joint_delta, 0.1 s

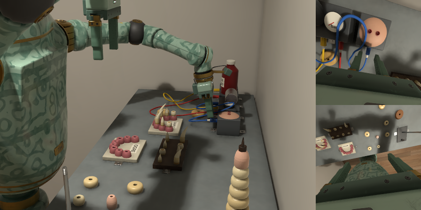R joints 134 28 -83 110 -95 125 -136, 339 -84 376, 0 0 -100, 0 -100 0, 110. L joints 95 53 -99 86 106 -81 57, 578 344 72, 21 -1 -98, -1 -100 1, 35. Torso joints 315. Base. Camera 599 -895 542, -16 93 -34, 99 17 0

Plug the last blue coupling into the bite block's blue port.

L556523502539549437529500 B500500500
